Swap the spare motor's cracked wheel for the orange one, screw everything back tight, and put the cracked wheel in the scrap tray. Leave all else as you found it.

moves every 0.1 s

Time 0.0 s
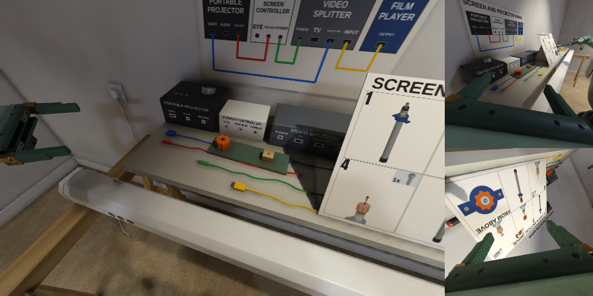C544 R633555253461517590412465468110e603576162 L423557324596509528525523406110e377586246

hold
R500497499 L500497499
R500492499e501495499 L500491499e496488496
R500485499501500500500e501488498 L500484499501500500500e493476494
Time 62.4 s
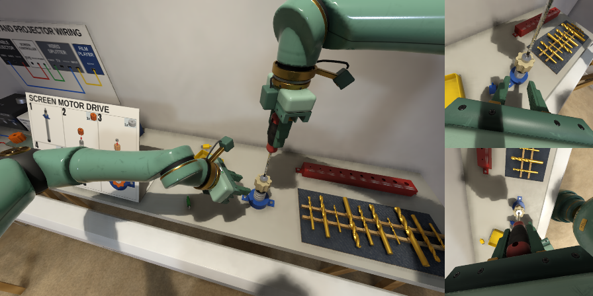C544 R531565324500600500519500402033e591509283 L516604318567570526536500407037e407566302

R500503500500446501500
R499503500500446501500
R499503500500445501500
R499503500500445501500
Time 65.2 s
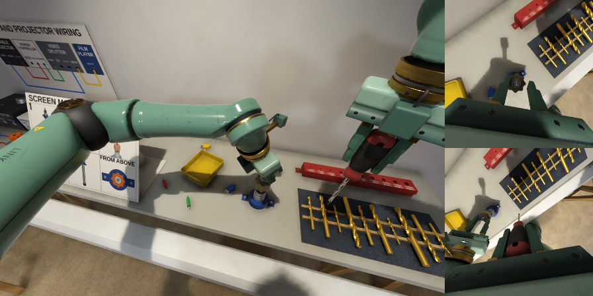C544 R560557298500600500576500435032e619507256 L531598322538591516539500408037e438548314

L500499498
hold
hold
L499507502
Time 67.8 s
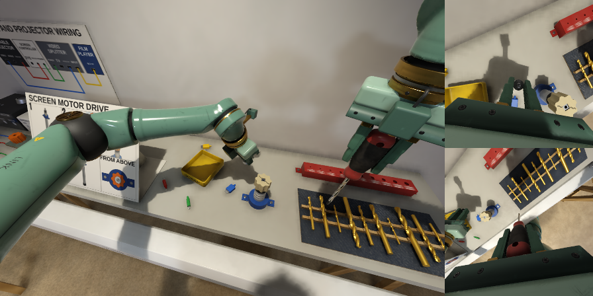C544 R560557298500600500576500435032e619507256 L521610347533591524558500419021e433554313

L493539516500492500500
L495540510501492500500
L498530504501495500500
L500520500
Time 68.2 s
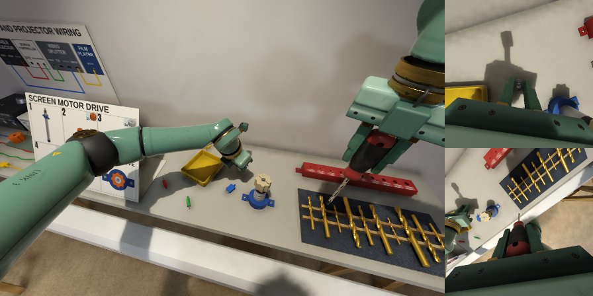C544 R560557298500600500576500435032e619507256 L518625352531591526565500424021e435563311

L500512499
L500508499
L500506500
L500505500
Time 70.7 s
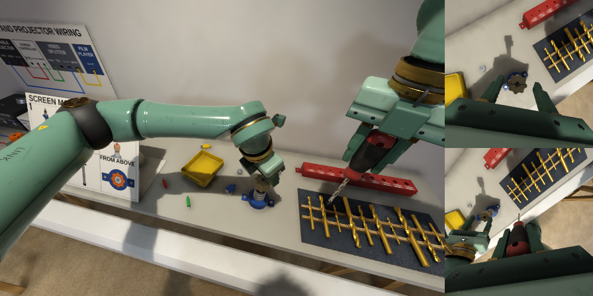C544 R560557298500600500576500435032e619507257 L531599323534592520550501413062e440547314

hold
hold
hold
L499499500
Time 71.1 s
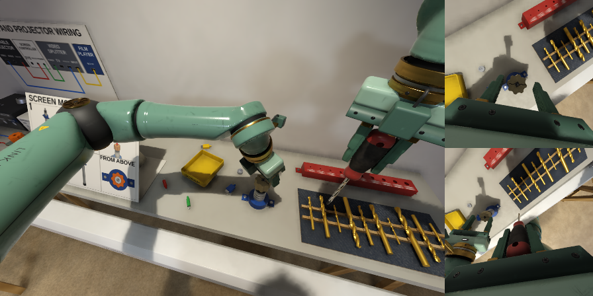C544 R560557298500600500576500435032e619507256 L531599323534592520549500413062e440547314

hold
hold
hold
L500515500
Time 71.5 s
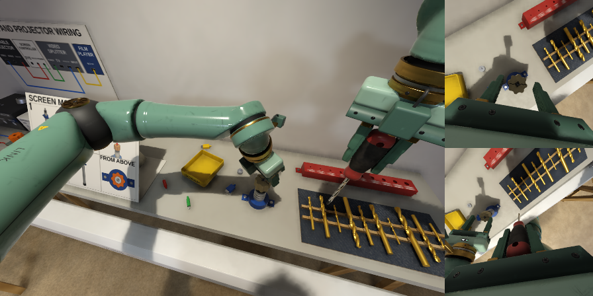C544 R560557298500600500576500435032e619507256 L531599323534592520549500413062e440547314

L500528501
L499524500
L499512500500499500500
L500504499
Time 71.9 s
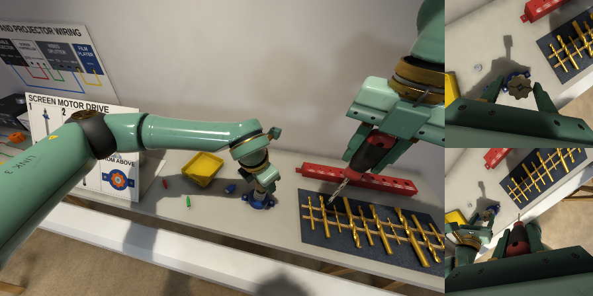C544 R560557298500600500576500435032e619507256 L531608323534592520550500413062e440553313

L500501499500500500500
hold
L500500500500500500463
hold
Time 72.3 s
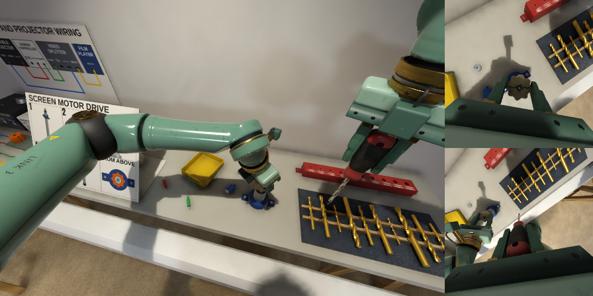C544 R560557298500600500576500435032e619507256 L531608323534592519550500413045e440553313

L500499499
hold
L499498500
L499494500
L499489500
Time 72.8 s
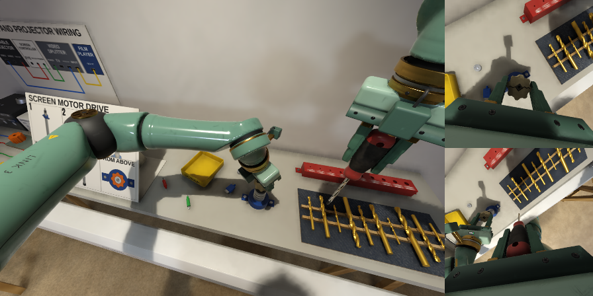C544 R560557298500600500576500435032e619507256 L531607323534592519550500413045e440553313

L499483500
L499479500
L499478499
L497481501
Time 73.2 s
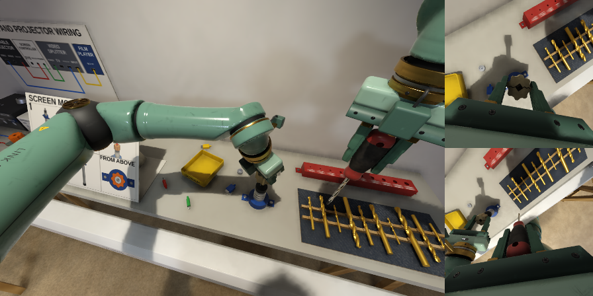C544 R560557298500600500576500435032e619507256 L531599323534592520550500413045e440548314

L484487511500496500500
L469493522500492500500
L460499527500490500500
L458504528500490500500
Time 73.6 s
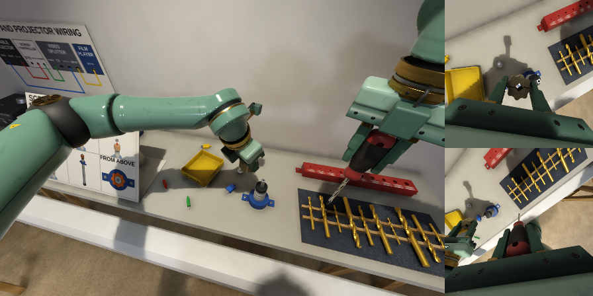C544 R560557298500600500576500435032e619507256 L518596333532592523560500420045e430546313

L459508527500490500500
L460510527500490500500
L461512527500490501500
L461514526500490501500
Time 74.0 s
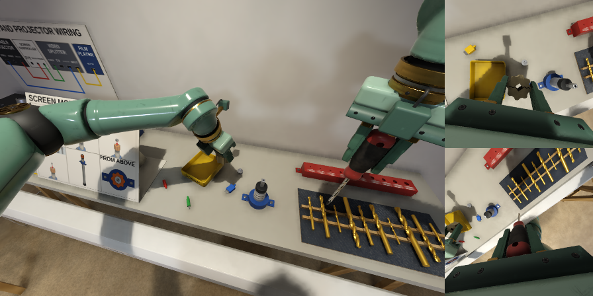C544 R560557298500600500576500435032e619507256 L502601344528592527570500428045e417548310

L462517525500490500500
L464521524501490500500
L469528521501490500500
L476533516500491500500
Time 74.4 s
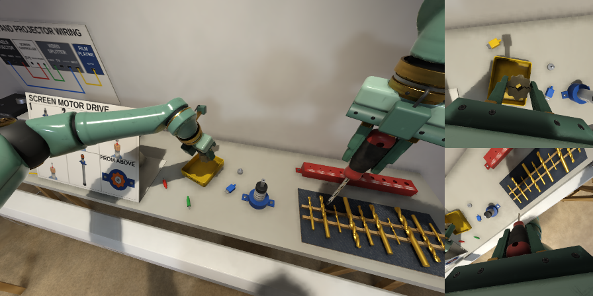C544 R560557298500600500576500435032e619507256 L487610354524592531579500439045e409553307

L487522509500494500500
hold
L500499499
hold
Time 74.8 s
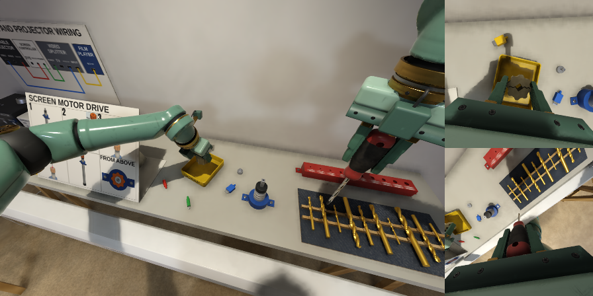C544 R560557298500600500576500435032e619507256 L484616357522592532583500443045e408556306

L499502500
L498517501
L498531502
L498529501
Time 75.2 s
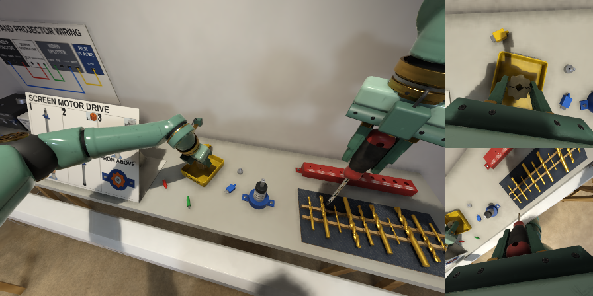C544 R560557298500600500576500435032e619507256 L483625357522592532582500443045e409560305

L499518500
L500509499
L500504499
L500502499
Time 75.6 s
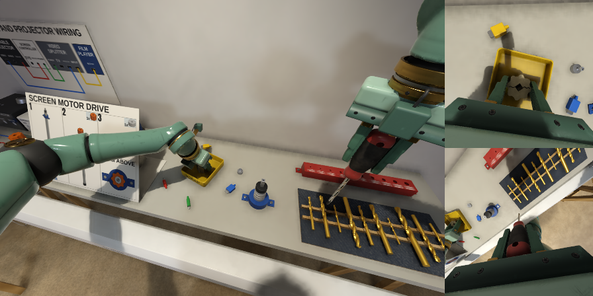C544 R560557298500600500576500435032e619507257 L483629357522592533582500443045e409563305

hold
hold
L500501499500500500514
L500501499500500500511
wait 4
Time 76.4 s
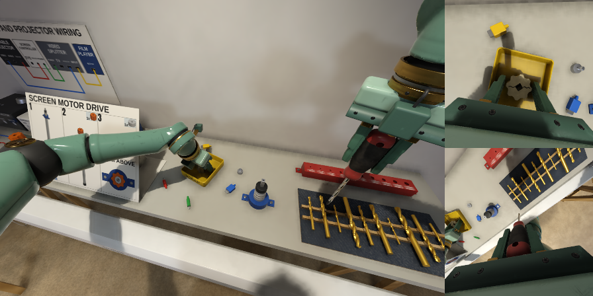C544 R560557298500600500576500435032e619507256 L483629357522592532582500443056e409563305

L500500500
hold
L500494499
L500485499
L500477500
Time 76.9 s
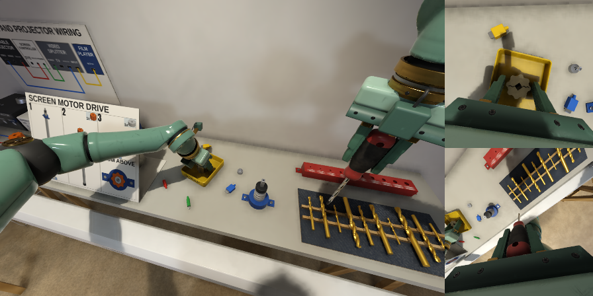C544 R560557298500600500576500435032e619507256 L483627357522592532582500443056e409561305

L500473500
L497472490500499500507
L490472475500496500500
L483472465500494500500
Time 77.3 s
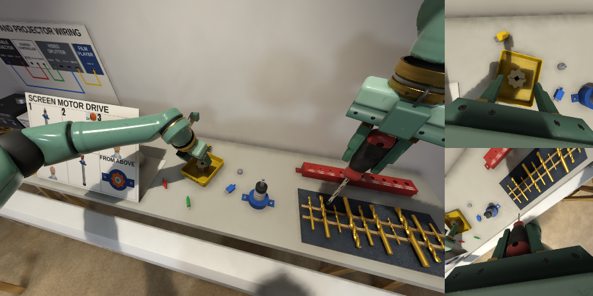C544 R560557298500600500576500435032e619507256 L481614352522592533584500446063e404555304

L478473463500494500500
L474475465499494500500
L469478468499494501500
L464479471499494501500
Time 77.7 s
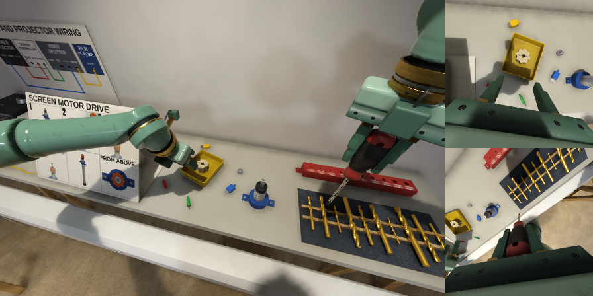C544 R560557298500600500576500435032e619507256 L470604338519592535589500454063e391549297

L460481474499494500500
L456483478500494500500
L454486481500494501500
L452489485499494501500
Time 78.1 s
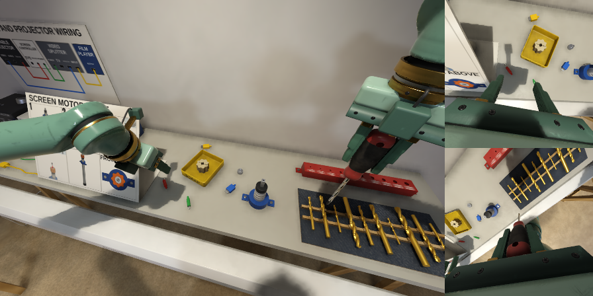C544 R560557298500600500576500435032e619507256 L452596328515592537592500462063e376545282

L450491489499494500500
L449492492499494500500
L448493494500493501500
L449496496500493501500
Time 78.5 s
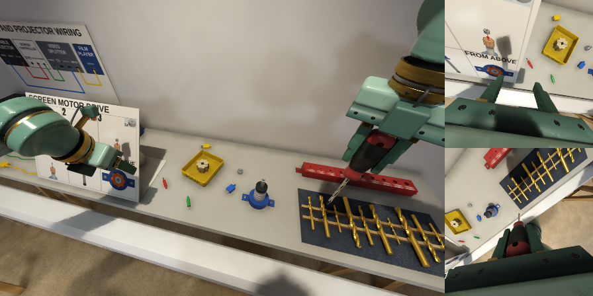C544 R560557298500600500576500435032e619507256 L430592325512592538596500470063e365542262

L449497498500494500500
L449498500500494500500
L449499502500494501500
L450500503499494501500
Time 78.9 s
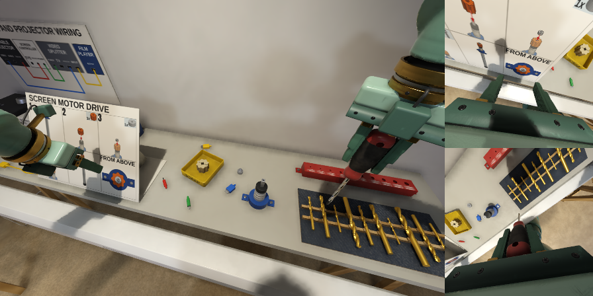C544 R560557298500600500576500435032e619507256 L411592325509592539598500478063e361539245

L450501504499494500500e498500481
L449501506500494500500e499502484
L449502507501494500500
L450504508500493501500
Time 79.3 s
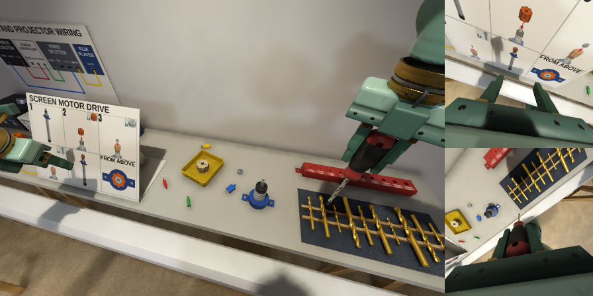C544 R560557298500600500576500435032e619507257 L386593329506592539599499488063e361540238

L450504509500493501500
L462503508500495501500
L482501504
hold
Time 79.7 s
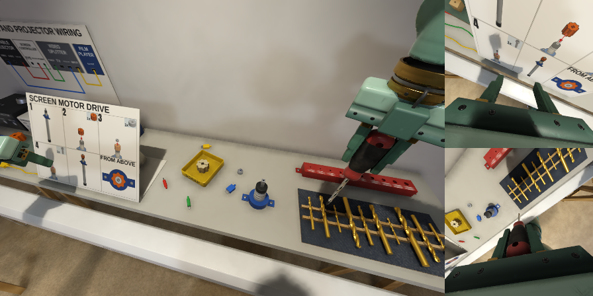C544 R560557298500600500576500435032e619507256 L371595332502592539600500495063e361539238

hold
hold
B500501500
B500505499
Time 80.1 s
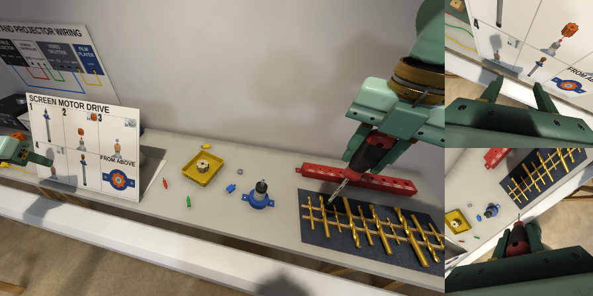C544 R560557298500600500576500435032e619507257 L371594332502592539600500495063e361539238

B501511498
B501516498
L498501500 B501521497
B502527496
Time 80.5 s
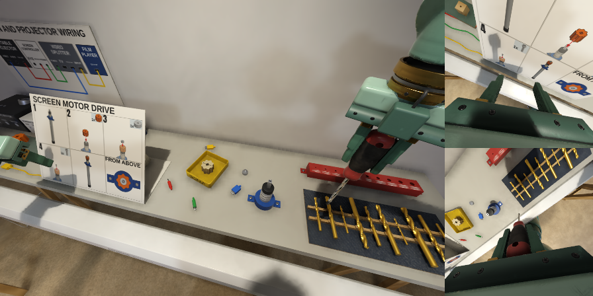C544 R560557298500600500576500435032e619507257 L371594332501592539600501495063e361539238

B503532495
B503537495
B503540495
B503544494
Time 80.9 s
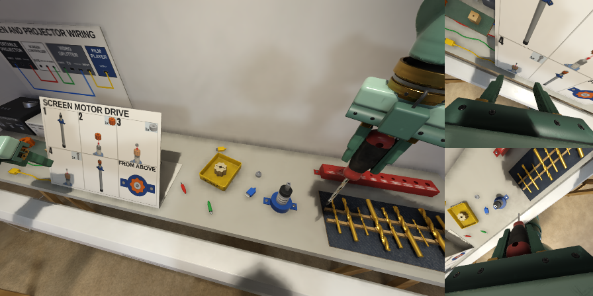C544 R560557298500600500576500435032e617507257 L371594332501592539600501495063e359539239

B503548493
B503551492
B504553492
B504555492
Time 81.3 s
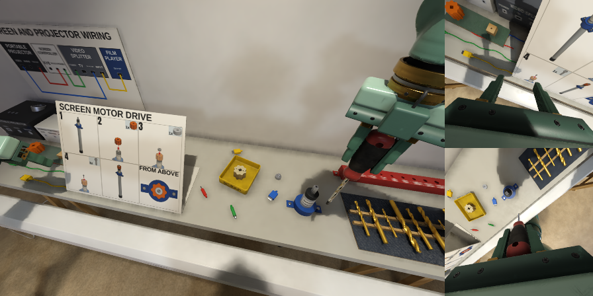C544 R560557298500600500576500435032e619507257 L371594332502592539600500495063e361539239

L500500500 B504556492
B504556492
B504556492
B504555493
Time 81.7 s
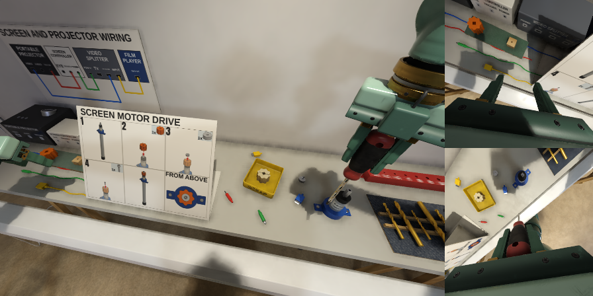C544 R560557298500600500576500435032e619507257 L371595332502592539600500495063e361539238

B504554493
B504552492
B504550493
B503547493
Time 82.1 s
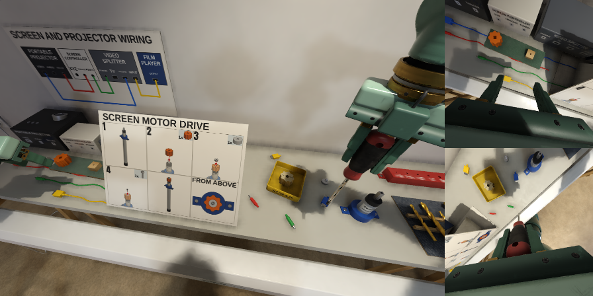C544 R560557298500600500576500435032e619507257 L371594332502592539600500495063e361539238

B503543494
B503540494
B503536495
B502530496
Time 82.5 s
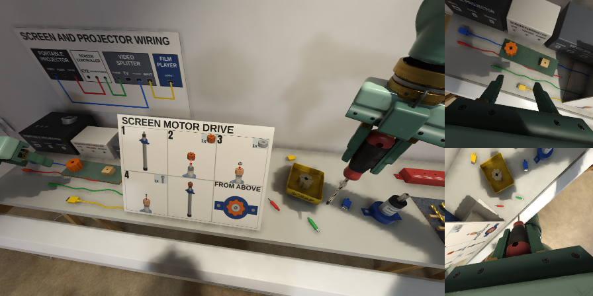C544 R560557298500600500576500435032e619507256 L371595332502592539600500495063e361539238

B501526496
B501520497
B501516498
B501510499
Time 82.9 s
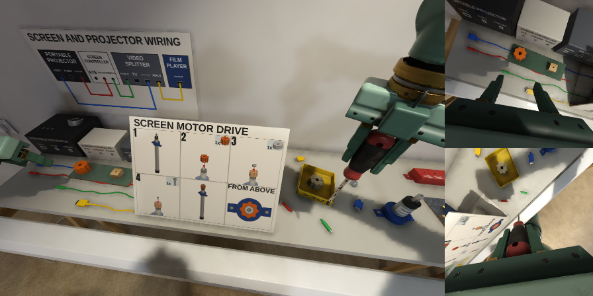C544 R560557298500600500576500435032e619507257 L371595332502592539600500495063e361539239

hold
hold
hold
L501508513500507500500
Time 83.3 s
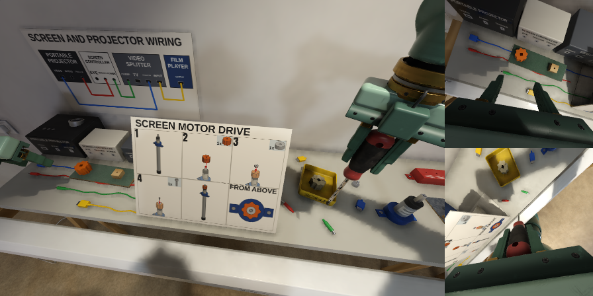C544 R560557298500600500576500435032e619507257 L371594332502592539600501495063e361539239

L501518527501514500500
L503522532501516500500
L503522530501516500500
L503522529501516500500
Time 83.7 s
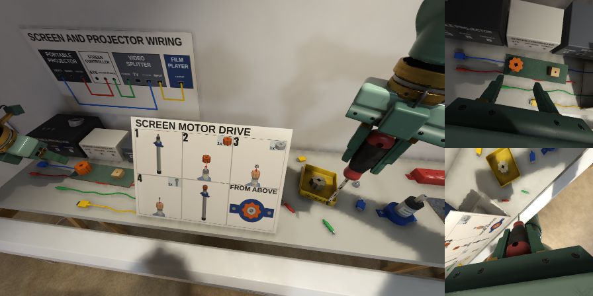C544 R560557298500600500576500435032e619507256 L372603344511592538596500473063e362541251

L502524527501516500500
L502527524501516500500
L502528519502515500500
L502518510502510500500
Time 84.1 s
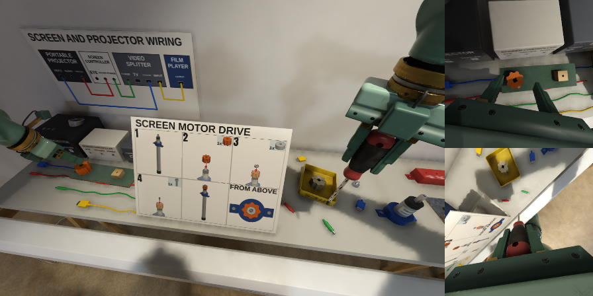C544 R560557298500600500576500435032e619507256 L373614354520591536587500451063e367545265

L500506503
hold
L500500499500500500500
L500500499
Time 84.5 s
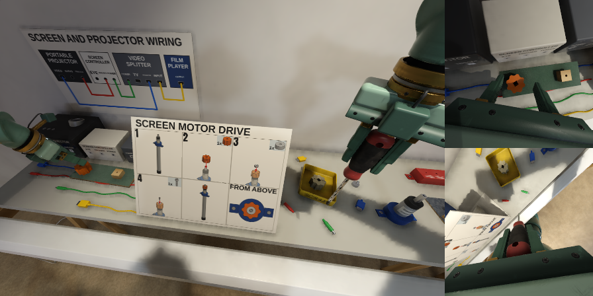C544 R560557298500600500576500435032e619507257 L373616355521591536586500448063e367546266

hold
hold
hold
L498518501
L497534502
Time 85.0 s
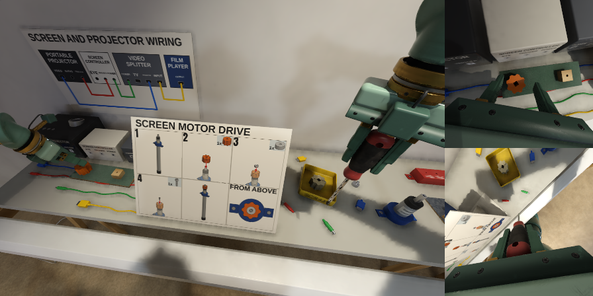C544 R560557298500600500576500435032e619507257 L373617355521591536586500448063e368547267

L498529502
L499514501
L500504499
hold
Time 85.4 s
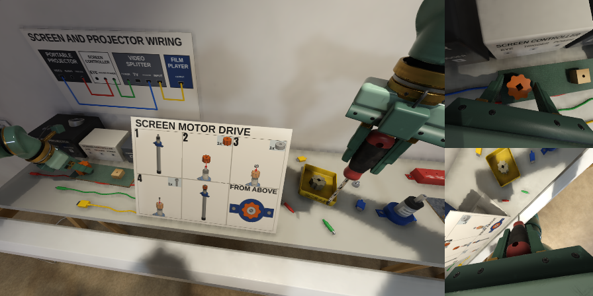C544 R560557298500600500576500435032e619507256 L372627356521591535586500448063e369550269

hold
L500500500500500500463
hold
hold
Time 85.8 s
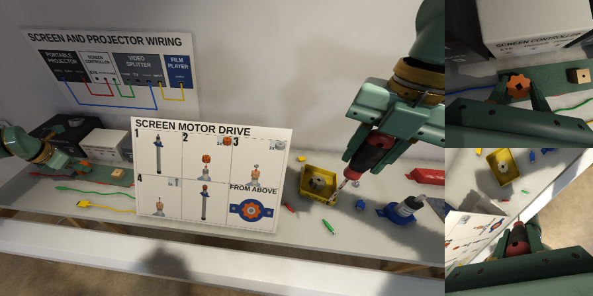C544 R560557298500600500576500435032e619507257 L372627356521591536586500448045e369550269

hold
L500499500
L500495500
L500489499
L500481499
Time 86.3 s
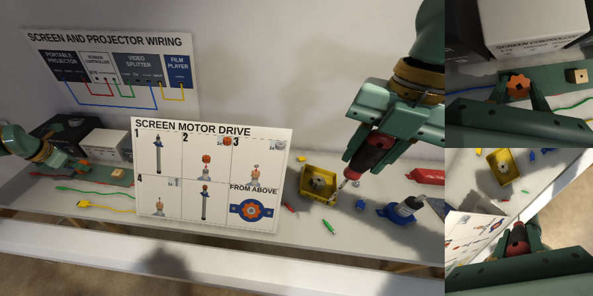C544 R560557298500600500576500435032e619507256 L372625356521591536586500448044e369549269

L501475498
L507464495500498500500
L514457490499495500500
L522457484499494500500
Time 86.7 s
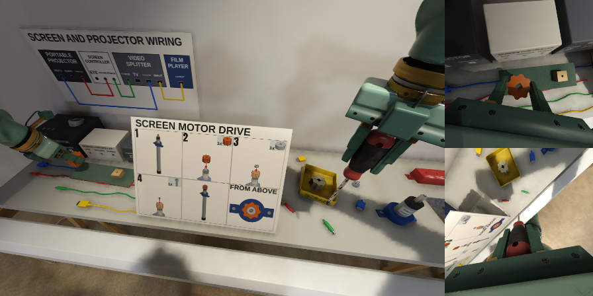C544 R560557298500600500576500435032e619507256 L374613354520591536587501451044e366545263

L529463478500495499500
L534468475500495499500
L537473473499495500500
L539476472499495500500
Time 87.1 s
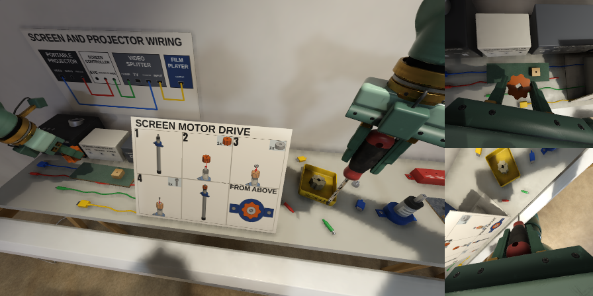C544 R560557298500600500576500435032e619507257 L389597344516591538591501459044e363541252

L541479471500495499500
L541481471500495499500
L541483471499495500500
L542484470499495500500
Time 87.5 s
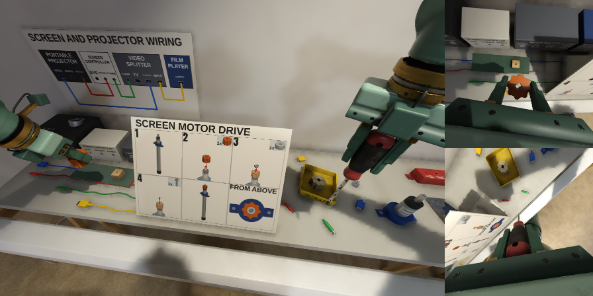C544 R560557298500600500576500435032e619507257 L406588331513591539594501467044e362539247

L540487472499495499500
L525492482
L509498494
hold
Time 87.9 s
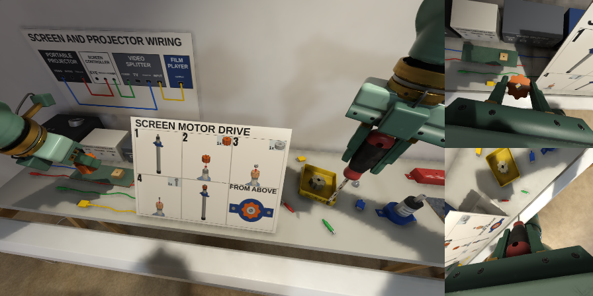C544 R560557298500600500576500435032e619507257 L417584323512591539596500471044e362539248

L500500499500500500500
hold
hold
B500497500
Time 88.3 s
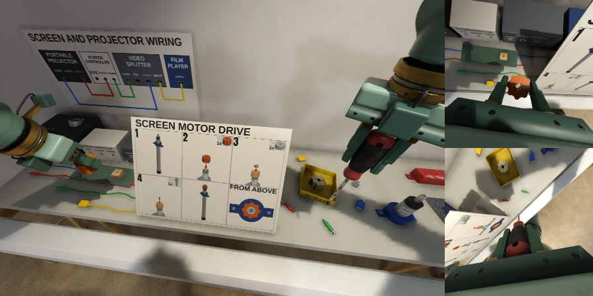C544 R560557298500600500576500435032e619507257 L417584323512591539596500471044e362539248

L500500500 B500492501
B499485503
B498479503
B498473504
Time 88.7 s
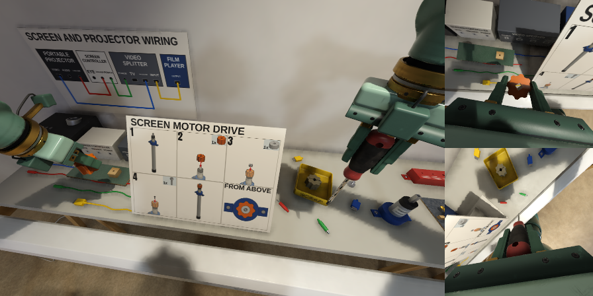C544 R560557298500600500576500435032e619507256 L417585323512591539596500471044e362539248

B498467505
B498462506
B498457506
B498453507
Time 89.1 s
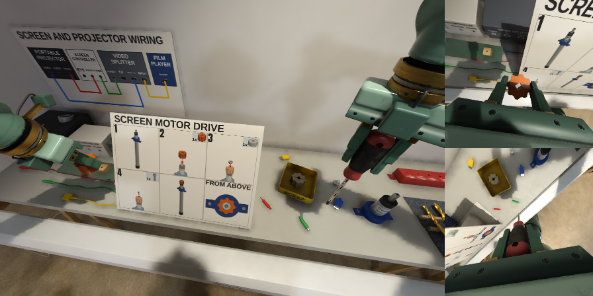C544 R560557298500600500576500435032e622507256 L417585323512591539596500471044e365539247

B497450508
B497446508
B497444508
B497442508
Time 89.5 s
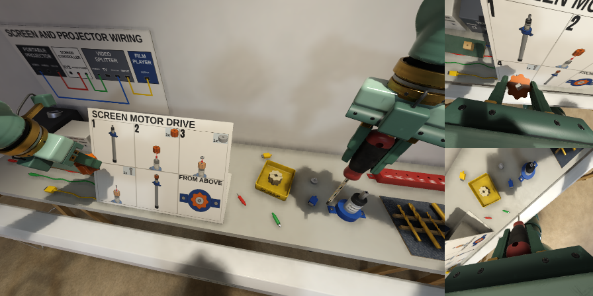C544 R560557298500600500576500435032e619507257 L417585323512591539596500471044e362539248

B497441509
B497442509
B497441509
B497442508
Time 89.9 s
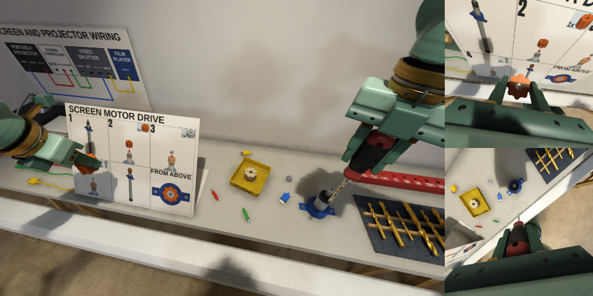C544 R560557298500600500576500435032e619507257 L417585323512591539596500471044e362539248

B497444508
B497447508
B497451508
B497455507
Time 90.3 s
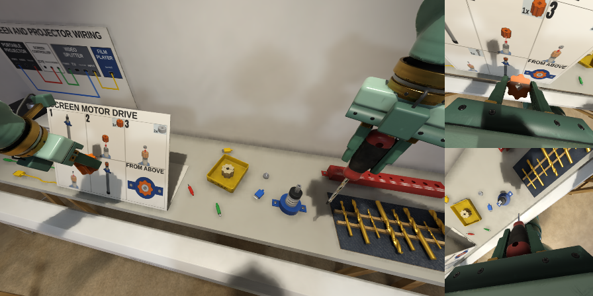C544 R560557298500600500576500435032e619507257 L417585323512591539596500471044e362539248

B498459506
B498463505
B498469505
B498474504
